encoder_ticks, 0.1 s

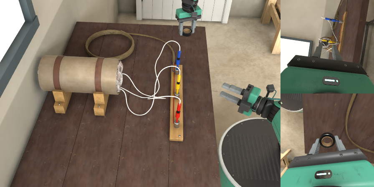R joints 83 58 -98 113 81 -78 -55, 515 -286 72, -1 1 -100, 93 37 0, 51. L joints 51 61 -119 139 -73 -68 21, 385 150 111, 87 -49 1, 1 1 -100, 34. Torso joints 633. Base. Camera 628 1022 968, 6 -70 -72, -100 -8 -1
2989,2705,930,3335,2970,1159,1421,51,2625,2745,695,3624,1213,1276,2288,34,633,0,0,2048

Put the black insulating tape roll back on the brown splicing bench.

2985,2757,924,3297,2973,1173,1367,41,2625,2745,695,3625,1213,1276,2288,34,632,0,0,2048
